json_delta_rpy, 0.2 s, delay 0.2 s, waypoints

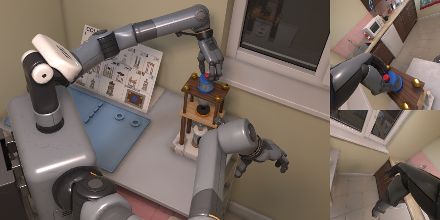R 542 -223 1335, 0 0 -100, 100 0 0, 96, tips 17 -13 122, 29 106 123, 6 107 125, -18 107 121. L 664 282 1213, -1 -2 -100, -18 98 -2, 36, tips 17 -21 124, 26 -73 124, 6 -73 125, -13 -40 66. Base. Camera -14 -780 2315, 30 62 -72, 91 -40 3

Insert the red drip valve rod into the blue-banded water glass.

{"right": {"position": {"x": 0.4, "y": 0.4, "z": 0.0}}, "left": {"position": {"x": -4.6, "y": -0.8, "z": 17.7}, "rotation": {"roll": 0.0, "pitch": 0.0, "yaw": 0.5}, "grip": 0.38, "thumb": {"thumb_x": 0.2, "thumb_y": -0.1, "thumb_z": 0.0}, "index": {"index_x": 0.1, "index_y": -0.1, "index_z": 0.0}, "middle": {"middle_x": 0.0, "middle_y": 0.0, "middle_z": -0.1}, "ring": {"ring_x": -0.1, "ring_y": 0.0, "ring_z": 0.7}}, "base": {"forward": 0.1, "left": 0.4, "turn_left": 0.0}}
